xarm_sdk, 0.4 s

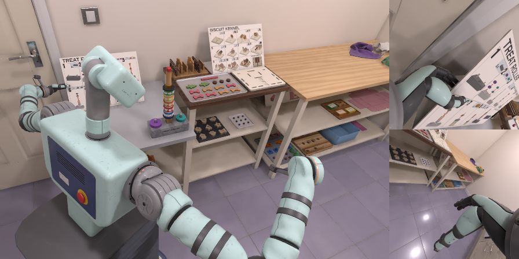R 430 -498 268, 0 0 -100, 100 0 0, 81, tips 13 -10 103, 18 89 104, 3 90 105. L 353 758 133, 87 -49 0, -42 -76 50, 31, tips 13 -18 104, 20 -61 105, 6 -61 105. Base. Camera -212 -526 942, 62 43 -65, 62 -78 8
right.set_servo_cartesian([429.7, -497.7, 268.1, -179.9, -0.1, 90.0])
right.set_gripper_position(850)
right.move_thumb(12.6, -10.4, 103.3)
right.move_index(17.8, 89.0, 104.3)
right.move_middle(3.4, 89.6, 105.3)
left.set_servo_cartesian([353.5, 757.8, 132.8, 90.3, -60.1, 60.6])
left.set_gripper_position(323)
left.move_thumb(13.0, -17.9, 104.0)
left.move_index(19.9, -61.0, 105.2)
left.move_middle(5.6, -61.3, 104.9)
base.move(0.0, 0.0, 0.0)

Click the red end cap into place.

right.move_thumb(12.6, -10.3, 103.3)
left.set_servo_cartesian([353.4, 757.6, 132.8, 90.3, -60.1, 60.6])
left.set_gripper_position(189)
left.move_thumb(13.1, -23.8, 104.0)
left.move_index(19.9, -52.3, 105.3)
left.move_middle(5.5, -54.2, 104.9)
